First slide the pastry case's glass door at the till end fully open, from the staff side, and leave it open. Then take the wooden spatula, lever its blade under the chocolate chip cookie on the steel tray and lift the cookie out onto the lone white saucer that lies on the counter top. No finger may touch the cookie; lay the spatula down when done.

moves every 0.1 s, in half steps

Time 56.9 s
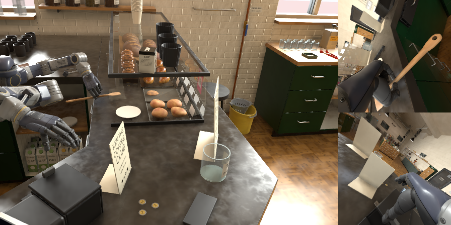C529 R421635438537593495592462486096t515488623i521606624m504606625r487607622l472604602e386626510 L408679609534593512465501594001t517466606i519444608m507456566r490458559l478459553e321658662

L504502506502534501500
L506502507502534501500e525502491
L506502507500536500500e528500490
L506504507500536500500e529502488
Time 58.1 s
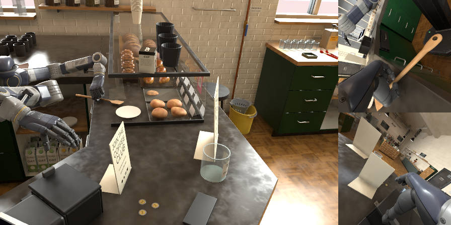C529 R421635438537593495592462486096t515488623i521606624m504606625r487607622l472604602e385626510 L413685613533594487534501594001t517466606i519444608m507456566r490458559l478459553e338660654

L499508497
L498502499501498498500
Li501504498
Lt500498499i501505497r500500499
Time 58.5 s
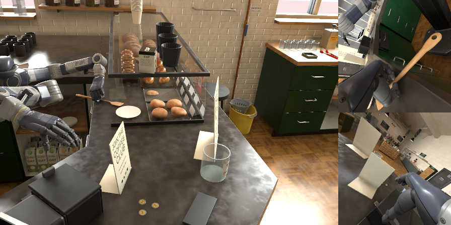C529 R421635438537593495592462486096t515488623i521606624m504606625r487607622l472604602e385626510 L413686613534593488534500594001t517466606i519444608m507456566r490458559l478459553e337661654

L498502499500500500500i500503498
Lt500499500i500501500r500500499
Lt500501500i500499500r500500501
Lt500503501i500497500r500500501
Lt500504500i500496500
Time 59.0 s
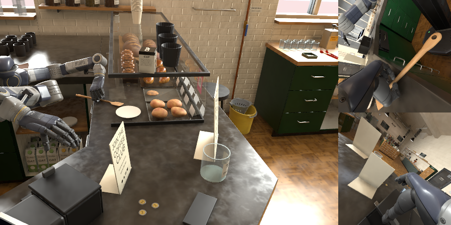C529 R421635438537593495592462486096t515488623i521606624m504606625r487607622l472604602e385626510 L413686613534593488534500594003t517467606i519443607m507456566r490458559l478459553e337661654

Lt500506501i499492501m500500501r500500501l500500501
Lt500509501i498487501m500500504r500500502l500500502
Lt500510501i498487500m500500506r500500503l500500503
Lt500509501i498489500r500500503l500500502
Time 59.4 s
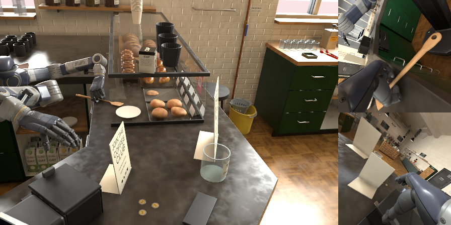C529 R421635438537593495592462486096t515488623i521606624m504606625r487607622l472604602e385626510 L413686613534593488534500594016t517475607i517432607m507456570r490458561l478459555e337661654

Lt500506499i499493500m500500504l500500502
L498500499t500502499i499497500r500502504l501502503
Lt500496499i500504500r500501502
Lt500492499i501507499m500500497r500501499l501501499
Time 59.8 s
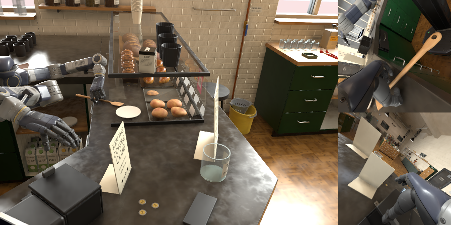C529 R421635438537593495592462486096t515488623i521606624m504606625r487607622l472604602e385626510 L413686613533593488534500594023t517479606i517427607m507456574r490460565l478461559e337661654

Lt500491499i501508499r500500497
L496494500m500500497r500500497l501499497e499492502
L486480503500498500500i500503500m500500497r500500497l501499498e491488507
L476468505500490500500t500506502i500498502m500500499r500500499l501500500e479490513
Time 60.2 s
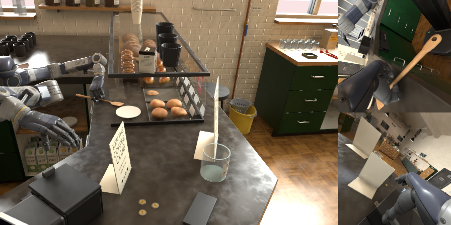C529 R421635438537593495592462486096t515488623i521606624m504606625r487607622l472604602e385626510 L412684613533593488533500594010t517471605i518434606m507456570r490460562l479460556e336659655

L471466507498476504500t500505502i499497502m500500504r500500502l500500502e466494518
L473472508495462507500t500503501l500500502e459500519
L477482508494452508500l500500502e455500520
L480490507495448511500r500500502l500500502
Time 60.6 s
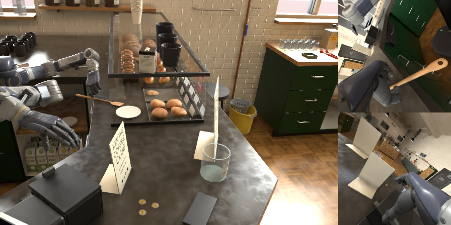C529 R421635438537593495592462486096t515488623i521606624m504606625r487607622l472604602e385626510 L406679615532595494507504600016t517475606i517432608m507457574r490460564l479460557e327659660

L481494505495448511500r500500502
L481494503494448508500r500500502
L481494505494448508500l500501501e453492513
L481492505494448508500e456484512
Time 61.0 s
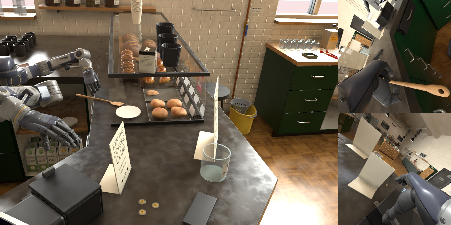C529 R421635438537593495592462486096t515488623i521606624m504606625r487607622l472604602e385626510 L403678617526597501471506596016t517474606i517432608m507456574r490460566l479460559e316658663

L481492505495448511500e466480509
L482494506495448511500e468476508
L482492506494448508500e465472507
L481492505494448508500e472468503
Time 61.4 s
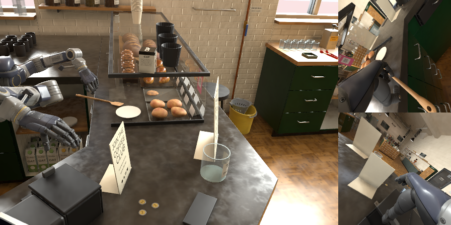C529 R421635438537593495592462486096t515488623i521606624m504606625r487607622l472604602e385626510 L398676619515599507432506573016t517474606i517432608m507456574r490460566l478461560e308653665

L481494505495448511500e477462503
L483494504494448508500e480464502
L485494504494446504500e478462500
L488498503493446501500
